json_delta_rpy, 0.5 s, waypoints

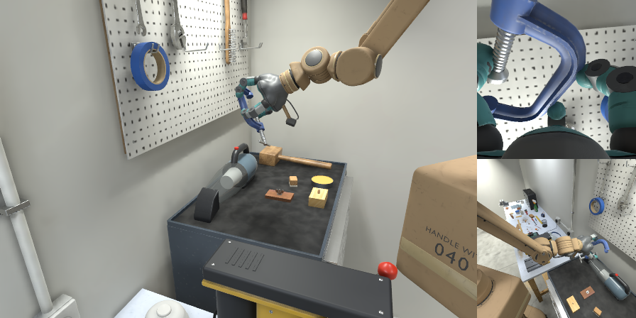R 421 -522 339, 68 -54 -49, 73 45 51, 73, tips 0 -71 119, 28 16 116, -33 19 116. Camera 751 264 496, -33 -88 -35, -93 36 -2

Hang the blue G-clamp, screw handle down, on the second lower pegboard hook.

{"arm": {"position": {"x": 41.4, "y": -39.3, "z": 106.1}, "rotation": {"roll": -35.5, "pitch": 1.2, "yaw": 3.0}, "grip": 0.44, "thumb": {"thumb_x": 1.0, "thumb_y": 36.0, "thumb_z": -3.0}, "index": {"index_x": -13.0, "index_y": -19.0, "index_z": -12.0}, "middle": {"middle_x": -4.1, "middle_y": -17.0, "middle_z": -2.0}}}
